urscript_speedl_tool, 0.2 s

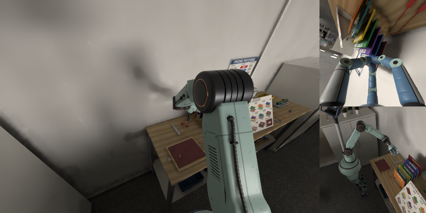R 271 464 651, 64 53 55, -62 -6 78, 1, tips 0 -11 142, 7 3 142, -7 3 142. Base. Camera 738, 0 57 82, 100 0 0

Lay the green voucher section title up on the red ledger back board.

speedl(in_tool([0.018, 0.017, 0.183, 0.14, -0.22, 0.25]), a=5)
rq_move(218)
set_thumb([0.000, 0.000, 0.000])
set_index([0.000, 0.000, 0.000])
set_middle([0.000, 0.000, 0.000])
set_base([0.001, 0.002, 0.00])
